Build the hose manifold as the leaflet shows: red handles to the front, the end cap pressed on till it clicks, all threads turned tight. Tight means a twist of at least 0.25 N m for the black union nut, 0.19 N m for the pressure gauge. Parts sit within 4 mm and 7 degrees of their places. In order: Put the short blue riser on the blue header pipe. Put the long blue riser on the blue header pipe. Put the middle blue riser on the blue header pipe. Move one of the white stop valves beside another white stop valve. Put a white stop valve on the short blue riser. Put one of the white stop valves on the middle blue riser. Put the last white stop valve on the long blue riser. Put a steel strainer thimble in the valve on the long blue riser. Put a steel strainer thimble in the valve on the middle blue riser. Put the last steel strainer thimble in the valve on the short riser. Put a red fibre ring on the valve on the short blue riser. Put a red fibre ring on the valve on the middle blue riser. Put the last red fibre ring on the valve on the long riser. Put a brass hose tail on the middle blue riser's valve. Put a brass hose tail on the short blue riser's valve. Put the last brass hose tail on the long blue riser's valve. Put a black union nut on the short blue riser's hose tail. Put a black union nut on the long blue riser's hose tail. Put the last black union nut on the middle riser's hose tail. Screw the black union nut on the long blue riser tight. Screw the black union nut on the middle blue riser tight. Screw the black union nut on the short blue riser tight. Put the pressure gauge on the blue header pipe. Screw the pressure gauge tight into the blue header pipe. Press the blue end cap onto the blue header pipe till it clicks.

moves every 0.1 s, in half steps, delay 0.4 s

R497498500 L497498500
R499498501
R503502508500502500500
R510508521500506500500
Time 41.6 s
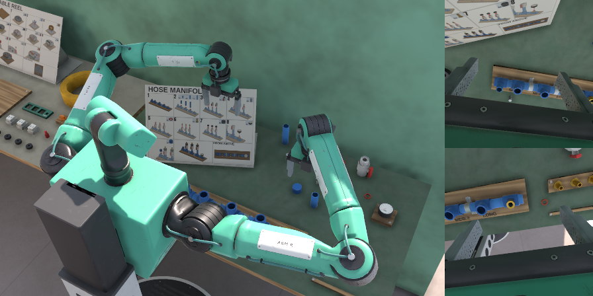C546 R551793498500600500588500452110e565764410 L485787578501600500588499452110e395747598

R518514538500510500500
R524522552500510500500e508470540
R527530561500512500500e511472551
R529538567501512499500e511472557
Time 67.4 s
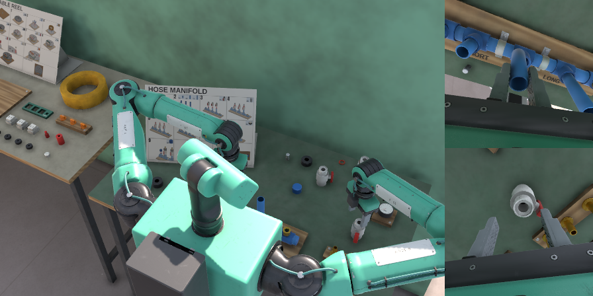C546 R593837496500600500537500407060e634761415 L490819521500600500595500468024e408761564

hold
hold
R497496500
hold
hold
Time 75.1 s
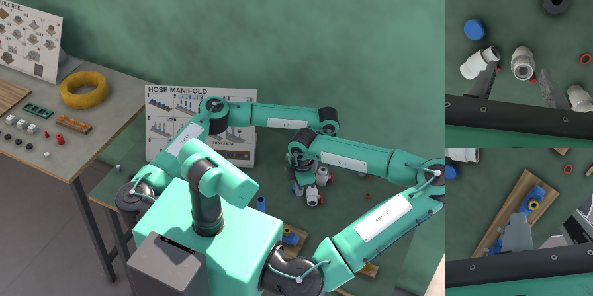C546 R545809500500600500524500403000e617737446 L571837555500600500575500566060e480773551

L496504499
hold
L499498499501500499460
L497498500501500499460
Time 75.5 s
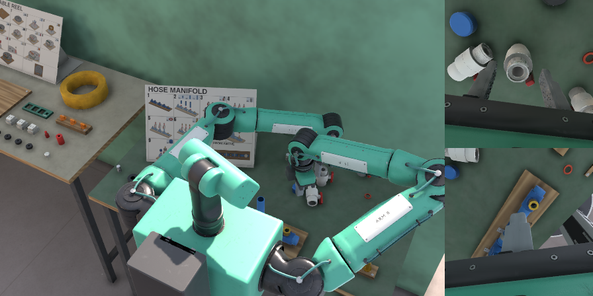C546 R545809500500600500524500403000e617737446 L574844555499600500575501566060e482777550

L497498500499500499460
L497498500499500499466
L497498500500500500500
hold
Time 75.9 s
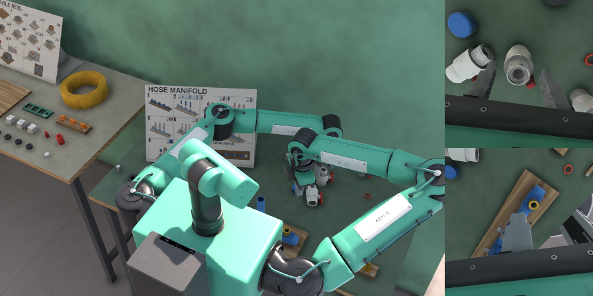C546 R545809499500600500524500403000e617737446 L574845554500600501575500566045e482777550

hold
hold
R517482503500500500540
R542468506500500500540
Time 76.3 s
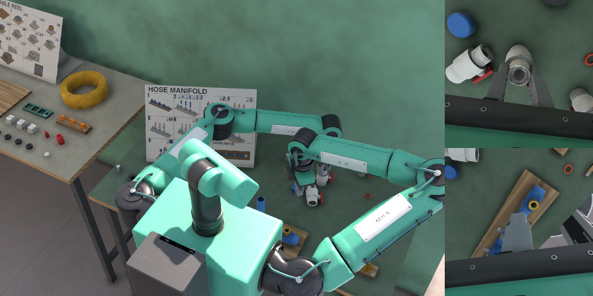C546 R545809499500600500524500403000e617737446 L574845555500600500575500566029e482777550

R571468509500500500540
R588476512500500500536
R596482514e527522448
R599486517e521518453
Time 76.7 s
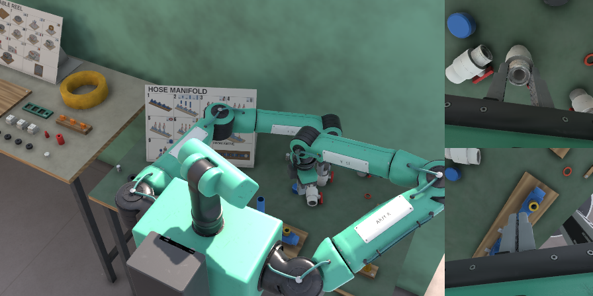C546 R549805500500600500524500403024e619737442 L574845555500600500575500566029e482777550

R598486524
R595486533
R589488541500500497500
R585488551
